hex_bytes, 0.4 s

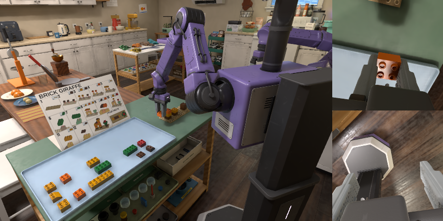R 501 327 1049, 0 100 0, 94 0 33, 94. L -36 518 963, 0 100 -1, 77 0 -63, 31. Base. Camera 618, -1 46 89, 100 2 0

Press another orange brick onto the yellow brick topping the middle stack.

800800800800800800000CA17087DF80D7FD821C62800800800
